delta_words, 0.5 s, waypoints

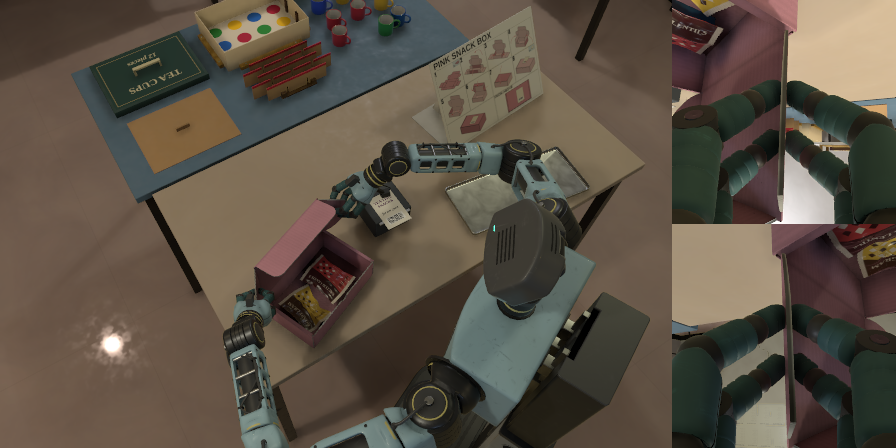R -29 1287 839, -68 70 -20, 25 -4 -97, 0, tips 18 -4 130, 19 9 131, -19 9 131, -19 -4 130. L -217 1286 581, -2 70 72, -100 4 -6, 0, tips 18 6 131, 19 -7 131, -19 -7 131, -19 6 130. Base. Camera 2224, -2 85 52, 100 2 0

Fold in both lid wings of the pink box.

R left 4 down 2 near 39 tipnear 15 cw 31 tipleft 4t500514493i500478488m500477487r500519489 L right 36 down 3 away 16 tipaway 8 ccw 32 tipright 13t500485493i500523487m500521488r500480489 B500500500
